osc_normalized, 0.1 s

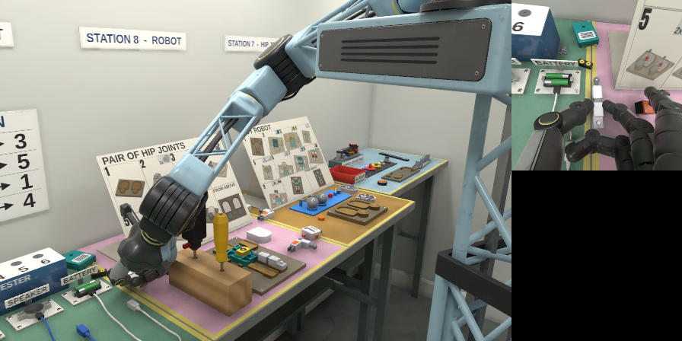R 481 482 35, 61 18 -77, 35 -93 7, 12, tips 0 -17 176, 30 90 178, 0 19 180, -30 -25 119. Camera -384 599 510, 87 -42 -27, -43 -90 1

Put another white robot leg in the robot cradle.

[-0.001, -0.005, 0.040, -0.018, 0.022, -0.019, 1.00, 0.000, 0.000, 0.000, 0.000, 0.000, 0.000, 0.000, 0.000, 0.000, 0.000, 0.000, 0.000]
